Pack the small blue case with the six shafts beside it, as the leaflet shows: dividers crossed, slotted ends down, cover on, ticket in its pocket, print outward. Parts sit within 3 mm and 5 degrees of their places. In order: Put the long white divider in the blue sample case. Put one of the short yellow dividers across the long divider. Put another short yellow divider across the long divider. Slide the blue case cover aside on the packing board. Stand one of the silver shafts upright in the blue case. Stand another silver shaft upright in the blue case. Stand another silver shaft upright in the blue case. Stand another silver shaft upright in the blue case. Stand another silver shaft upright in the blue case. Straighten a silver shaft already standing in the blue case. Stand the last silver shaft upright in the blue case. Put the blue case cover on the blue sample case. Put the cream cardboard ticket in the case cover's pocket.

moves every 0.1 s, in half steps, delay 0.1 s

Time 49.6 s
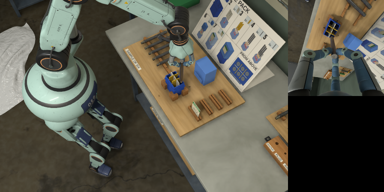C559 R523759441511599508587487548010t500480645i510503645m491503645e442653437

R494556501
R500572502
R502564500
R500542500
R498522500
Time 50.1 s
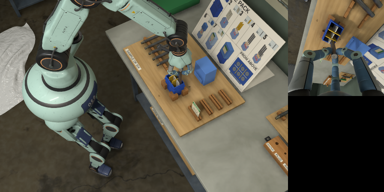C559 R522774442511599508587487548011t500480645i510503645m491503645e450657437

hold
hold
hold
hold
R500504500
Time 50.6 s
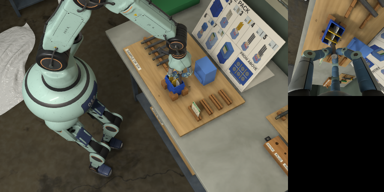C559 R522777442511599508587487548011t500480645i510503645m491503645e451658437

R500510502502500500500
hold
Rt500515493i487488491m513490491
hold
hold
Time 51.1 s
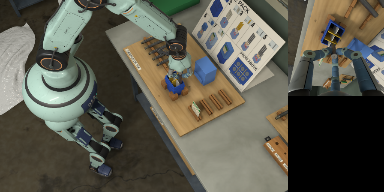C559 R522779442511599509587486548011t500480645i510502645m490503645e452659437

Rt500491501i504503500m496503500
Rt500485504
R500500500t500485503
R500502500t500485502i504503499m496504499
Rt500485502i505504501m496504500
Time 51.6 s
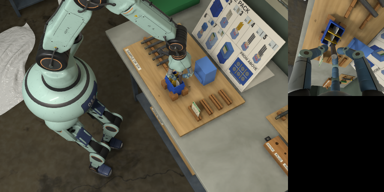C559 R522779442511599509587486547025t500466649i513505645m487505645e452659437

Rt500485501i504504501m494505501
Rt500485500i502503502m496504502
Rt500485499i500502501
Rt500485498
Rt500485498
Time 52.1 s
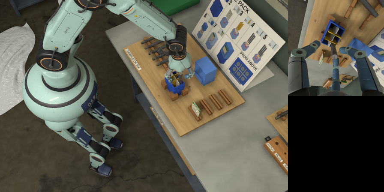C559 R522779442511599509587486547049t500443649i517509646m482510646e452659437

Rt500485497
Rt500485496
R500496500t500488497
R500480500t500491498
R499466504t500494499
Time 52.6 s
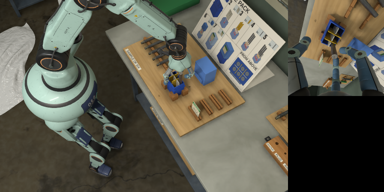C559 R522778442511599509587486547063t500421645i517509646m482510646e452659437

R491464533499500502500t500494498
R484472570497500507500t500494498
R476488598496500509500t500495498
R473506613496498511500t500496499
R474524617497498513500t500496499
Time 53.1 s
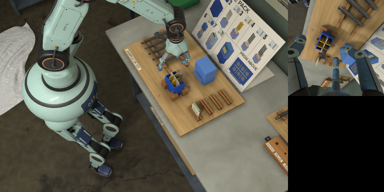C559 R518772458506600506587491548069t500412642i517509646m482510646e448656442

R479542610497500513500
R491566593497500513500t500496498
R500584572497498513500t500495498
R506592552498498511500
R509592537498500509500t500497499
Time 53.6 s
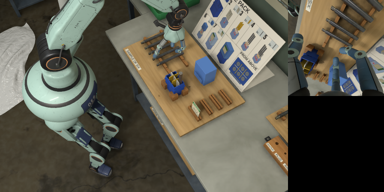C559 R515788483494600502587504549074t500406640i517509646m482510646e459665456

R507570523t500496498
R505544513499500502500t500495497
R501520506t500495497
R500506502t500495497
Rt500496497
